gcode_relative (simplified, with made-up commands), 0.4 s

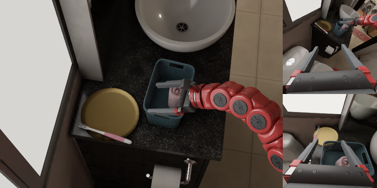R 628 -419 170, 82 -10 -56, -12 -99 1, 80. L 617 -15 261, 15 -81 -57, -79 -44 41, 80. Camera 558 140 1344, 9 -43 -90, -99 -17 -2

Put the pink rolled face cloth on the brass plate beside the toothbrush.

T1 G91 G1 X-40.9 Y-37.7 Z-17.9 A0.2 B1.2 C0.2 S79.8
T2 G91 G1 X-0.2 Y-0.4 Z-0.3
